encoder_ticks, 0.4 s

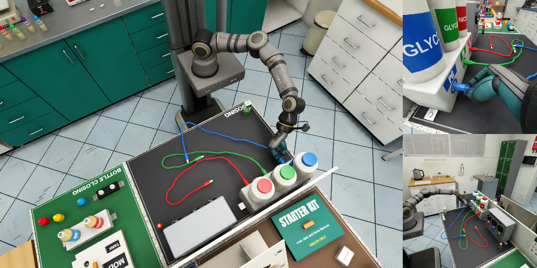R joints 130 -74 105 66 35 49 116, 678 40 51, 68 6 -73, -10 -98 -16, 0, tips 10 36 102, 13 49 107, 5 37 53. Torso joints 535. Base. Camera 840 -330 899, -43 14 -89, 43 90 -6
3524,1204,3239,2803,2444,2600,3363,0,10,36,102,13,49,107,5,37,53,535,0,0,2048

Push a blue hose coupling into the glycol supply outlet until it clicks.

3493,1227,3240,2874,2451,2548,3331,0,15,54,93,18,21,93,5,38,53,535,0,0,2048
